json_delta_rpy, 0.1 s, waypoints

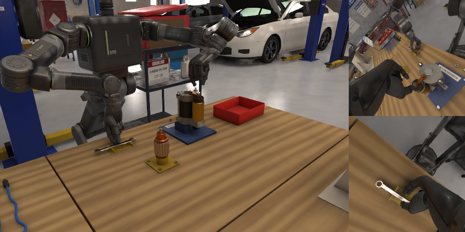R 349 -243 833, 64 -12 -76, -75 13 -65, 22, tips 15 30 125, 23 64 125, 6 70 126, -10 41 65, -21 39 59. L 531 39 1039, 0 0 -100, 38 93 0, 10, tips 15 -29 124, 15 -65 125, 7 -43 74, -10 -40 66, -22 -39 60. Base. Camera 1147 -740 1312, -64 66 -39, 72 69 -2

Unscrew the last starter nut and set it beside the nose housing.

{"right": {"position": {"x": 2.7, "y": 0.2, "z": 41.3}, "rotation": {"roll": 0.5, "pitch": 4.2, "yaw": 10.2}, "grip": 0.21, "thumb": {"thumb_x": 0.0, "thumb_y": -0.1, "thumb_z": 0.0}, "index": {"index_x": 0.0, "index_y": -0.1, "index_z": 0.0}, "middle": {"middle_x": 0.2, "middle_y": -5.4, "middle_z": -0.8}, "ring": {"ring_x": 0.0, "ring_y": 0.0, "ring_z": 1.7}, "little": {"little_x": 0.3, "little_y": 0.1, "little_z": 0.3}}, "left": {"position": {"x": 0.3, "y": 0.4, "z": 0.0}, "rotation": {"roll": 0.2, "pitch": 0.2, "yaw": 0.2}, "grip": 0.10, "thumb": {"thumb_x": 0.0, "thumb_y": -0.1, "thumb_z": 0.0}, "index": {"index_x": -0.6, "index_y": -0.2, "index_z": 0.0}, "middle": {"middle_x": -0.9, "middle_y": 0.0, "middle_z": -0.2}, "ring": {"ring_x": 0.0, "ring_y": 0.0, "ring_z": 0.7}, "little": {"little_x": 0.1, "little_y": 0.0, "little_z": 0.1}}, "base": {"forward": 0.6, "left": -0.2, "turn_left": 0.0}}
